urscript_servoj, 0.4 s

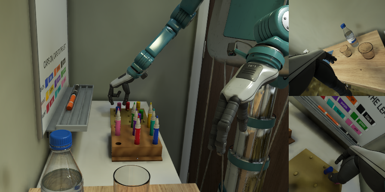R joints -23 46 -14 82 -6 -30 80, 263 -505 70, 0 0 -100, 82 -57 0, 22, tips 16 21 124, 15 73 126, 6 44 74. L joints 14 20 -27 107 0 -81 42, 458 201 256, 0 0 -100, -98 -20 0, 96, tips 15 12 123, 21 -106 124, 4 -106 125. Torso joints 522. Base. Camera 871 463 466, -59 -75 -30, -80 60 6
servoj([-0.4037, 0.8050, -0.2368, 1.4363, -0.1001, -0.5282, 1.3885]) # right
rq_move(197) # right
set_thumb([0.016, 0.021, 0.124]) # right
set_index([0.015, 0.073, 0.126]) # right
set_middle([0.006, 0.044, 0.074]) # right
servoj([0.2423, 0.3460, -0.4696, 1.8669, -0.0059, -1.4065, 0.7272]) # left
rq_move(0) # left
set_thumb([0.015, 0.012, 0.123]) # left
set_index([0.021, -0.106, 0.124]) # left
set_middle([0.004, -0.106, 0.125]) # left
set_torso([0.522])
set_base([0.000, 0.000, 0.0000])

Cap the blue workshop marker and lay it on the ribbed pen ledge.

servoj([-0.3974, 0.7947, -0.2382, 1.4205, -0.1088, -0.5206, 1.3859]) # right
rq_move(201) # right
set_thumb([0.016, 0.023, 0.124]) # right
set_index([0.015, 0.070, 0.125]) # right
set_base([0.000, 0.000, -0.0001])
